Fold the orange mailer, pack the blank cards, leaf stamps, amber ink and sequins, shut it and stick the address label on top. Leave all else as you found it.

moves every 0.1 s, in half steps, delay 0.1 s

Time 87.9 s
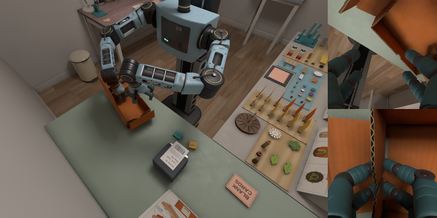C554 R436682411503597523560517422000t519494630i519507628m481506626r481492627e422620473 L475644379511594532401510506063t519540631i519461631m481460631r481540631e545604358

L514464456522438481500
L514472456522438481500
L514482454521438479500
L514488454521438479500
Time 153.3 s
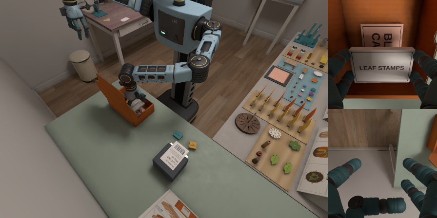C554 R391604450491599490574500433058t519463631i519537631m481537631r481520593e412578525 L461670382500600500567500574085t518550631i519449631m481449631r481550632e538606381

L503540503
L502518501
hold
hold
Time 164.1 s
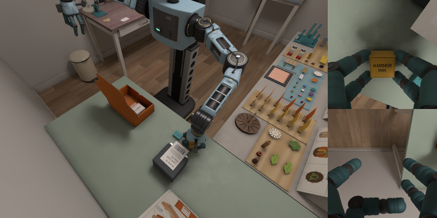C554 R383604459491599490574500433058t519463631i519537631m481537631r481520593e404578535 L538678329500600500402500522031t519523631i519476631m481477631r481523630e580607391

L501426502
L499446502
L499470502t500492497i500513496m500509497r500491497
Lt500490497i500514496m500506498r500493498
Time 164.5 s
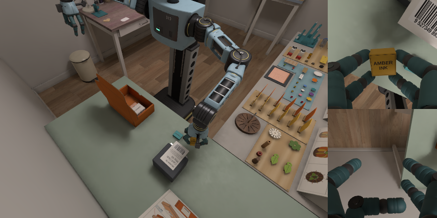C554 R383604459491599490574500433058t519463631i519537631m481537631r481520593e404578535 L538668329500600500402500522031t519524631i519477631m481482630r481516629e582605392

Lt500487497i500517495m500505499r500492498
Lt500490498i500513497m500504499r500497500
Lt500494499i500508498m500498501r500504502
L501492504t500495499r500506502
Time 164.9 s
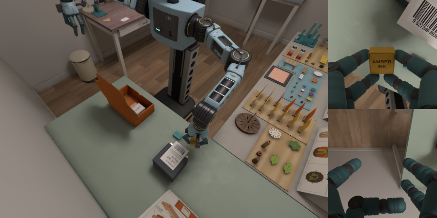C554 R383604459491599490574500433058t519463631i519537631m481537631r481520593e404578535 L537667329500600500402500522031t519522631i519476631m481488628r481510627e582604391

L494458508500502500500
L484424515500508500500
L456428536500528500500
L430456558499548498500t500494499i500511498m500501500r500499500
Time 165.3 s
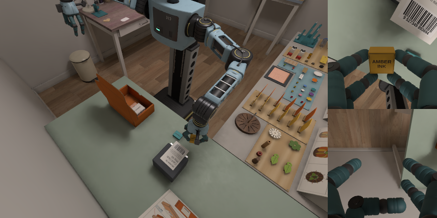C554 R383604459491599490574500433058t519463631i519537631m481537631r481520593e404578535 L536659330500600500403500524031t519523631i519475631m481485629r481515629e582603392

L407486575499562498500t500492498i500513497m500503499r500497499e483494492
L398498580500566500500t500491498i500515496m500504499r500496499e475494486
L395502583502568501500t500490497i500516495m500505498r500495498
L395502583502568501500t500489497i500518495m500506498r500494498
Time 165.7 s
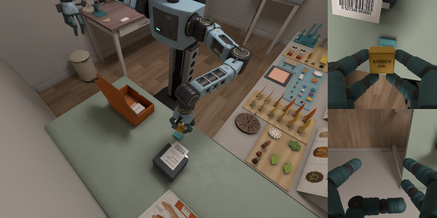C554 R383604459491599490574500433058t519463631i519537631m481537631r481520593e404577535 L520656342501600499418501557031t519523631i519476631m481488628r481513628e581602391

L396502585502568499500t500489496i500518494m500505498r500495498
L397502582500568500500
L397502582501568502500
L397502582502566501500t500490497i500517495m500499500r500501500
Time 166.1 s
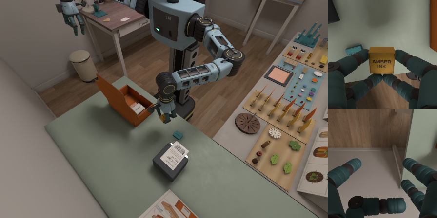C554 R383604459491599490574500433058t519463631i519537631m481537631r481520593e404577535 L501657357501600499449501586030t519522631i519476631m481493627r481508626e573602388

L397502582502566501500t500489497i500518494m500501500r500499500
L397502582501566502500t500491498i500516495m500498501r500502501e416496489
L397502582501568502500t500492498i501514496m500497501r500503501
L397500582501568502500t500491497i501516495m500498500r500502500
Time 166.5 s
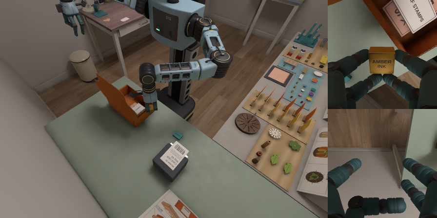C554 R383604459491599490574500433058t519463631i519537631m481537631r481520593e404578535 L483657371500600500487500599031t519523631i519476631m481492627r481509627e560602386

L399500582500566500500t500492498i501514496m500498501r500502501
L399502582500566500500t500495499i501509498m500494502r500506502
L399502582500566500500
L397502582501566502500t500494499i501510497m500496501r500504501
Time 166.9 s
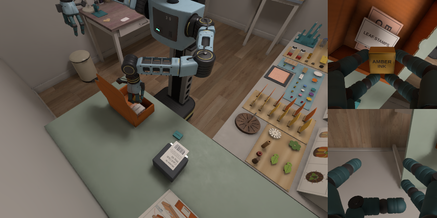C554 R383604460491599490574500433058t519463631i519537631m481537631r481520593e404578535 L464658385501600500529500596031t519523631i519476631m481488628r481513628e543602387

L397502582501566502500t500493498i501512497m500501500r500499500
L404502576501564502500t500492498i501513496m500503499r500497499
L434500553501544502500t500490497i501515495m500505498r500495498
L471500527501522502500t500489497i501517495m500505498r500495498
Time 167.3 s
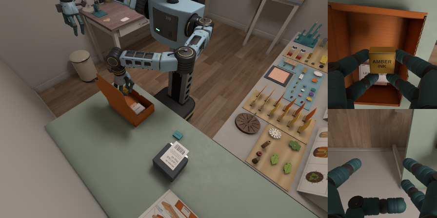C554 R383604460491599490574500433058t519463631i519537631m481537631r481520593e404578535 L446658399501600500564499577031t519523631i519476631m481487628r481513628e524603393

Lt500488497i501518494m500506498r500495498
Lt500492498i501513496m500499500r500501500
Lt500495499i501509498m500493502r500507502
L502498499i501509498
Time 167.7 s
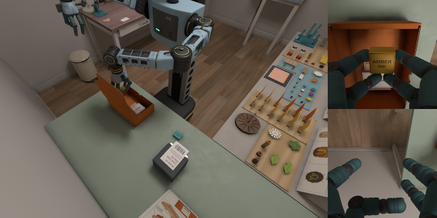C554 R383604460491599490574500433058t519463631i519537631m481537631r481520593e404578535 L444658401500600500568500574031t519523631i519476631m481491627r481510627e521603395

Li501509498r500505502
L500518500i501509498m500498501
L499556498
L499590498
